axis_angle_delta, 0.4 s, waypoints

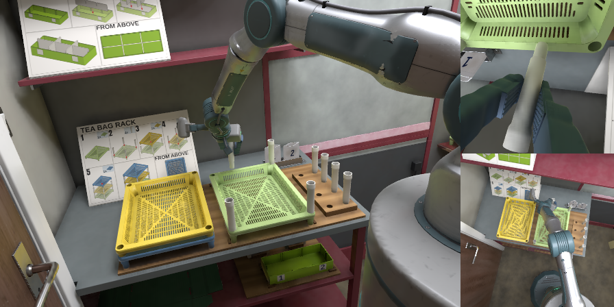R 828 -15 137, 50 -37 -79, 59 81 -1, 19. Base. Camera -104 452 612, 81 -41 -42, -49 -87 -10

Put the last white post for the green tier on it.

position: 3.0 7.0 -0.1; rotation: 0.62 0.77 -0.17 3.2; gripper: 0.0
base: 0.0 0.0 0.0
